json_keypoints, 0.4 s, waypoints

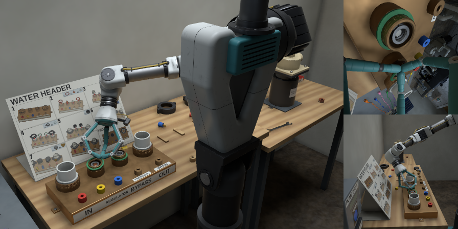R 450 100 75, -48 51 -71, -60 41 69, 1, tips 0 -6 166, 6 3 166, -7 5 168. Base. Camera -439 560 787, 67 -58 -47, -65 -76 1
{"arm": {"points": [507.7, 38.8, 160.4, 456.1, 95.3, 67.4, 443.3, 104.0, 82.2], "thumb": [0.0, -6.0, 165.7], "index": [6.3, 2.9, 166.1], "middle": [-7.1, 4.5, 167.8]}, "base": [0.0, 0.0, 0.000]}

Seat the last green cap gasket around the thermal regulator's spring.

{"arm": {"points": [499.3, 48.0, 181.6, 461.5, 91.2, 74.6, 438.6, 111.1, 97.4], "thumb": [0.0, -17.9, 167.1], "index": [15.1, 8.9, 167.1], "middle": [-15.8, 9.2, 167.7]}, "base": [0.1, 0.1, 0.000]}
